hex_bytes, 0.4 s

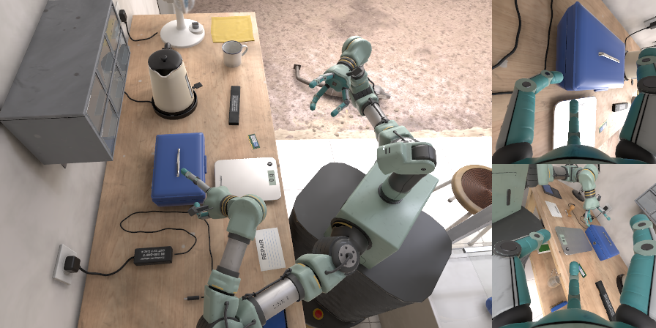R 258 747 687, -55 28 -79, -84 -10 54, 103, tips 0 -49 147, 80 46 142, -32 19 147. L -115 870 418, -58 65 49, -49 -76 43, 99, tips 0 100 137, 25 -14 147, -38 -22 147. Camera 962, 2 85 52, 100 -3 0

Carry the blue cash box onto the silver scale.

74FACEA2B78C65F7B94648008008008008008008008008008EB80A75784A5C1ABD4EA800800800800800800800800800
